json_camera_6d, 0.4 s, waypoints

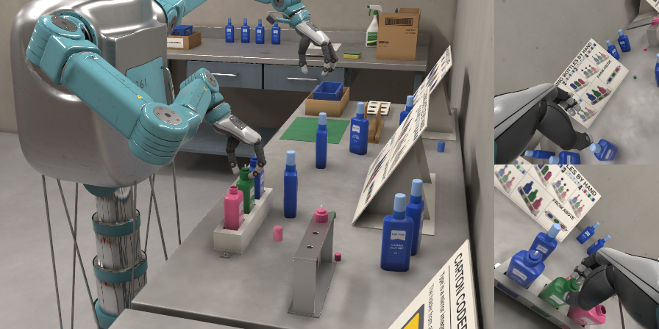R -4 15 1427, 0 94 34, 93 12 -34, 26, tips 15 26 124, 22 68 125, 4 65 125. L 193 -268 1726, 1 94 34, -85 -17 49, 48, tips 15 -15 124, 21 -78 125, 4 -78 125. Base. Camera 649, -1 -94 -34
{"right": {"position": [-0.004, 0.015, 1.427], "rotation": [0.359, -0.321, 0.876, 0.933, 0.119, -0.339], "gripper": 0.026, "thumb": [0.015, 0.026, 0.124], "index": [0.022, 0.068, 0.125], "middle": [0.004, 0.065, 0.125]}, "left": {"position": [0.193, -0.268, 1.726], "rotation": [-0.522, 0.292, -0.802, -0.853, -0.172, 0.493], "gripper": 0.048, "thumb": [0.015, -0.015, 0.124], "index": [0.021, -0.078, 0.125], "middle": [0.004, -0.078, 0.125]}, "base": [0.000, 0.000, 0.000]}

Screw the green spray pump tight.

{"right": {"position": [-0.004, 0.015, 1.427], "rotation": [-0.517, -0.294, 0.804, 0.856, -0.175, 0.486], "gripper": 0.030, "thumb": [0.015, 0.023, 0.124], "index": [0.022, 0.070, 0.125], "middle": [0.004, 0.070, 0.125]}, "left": {"position": [0.193, -0.268, 1.725], "rotation": [-0.522, 0.293, -0.801, -0.853, -0.172, 0.493], "gripper": 0.048, "thumb": [0.015, -0.015, 0.124], "index": [0.021, -0.078, 0.125], "middle": [0.004, -0.078, 0.125]}, "base": [0.000, 0.000, 0.000]}
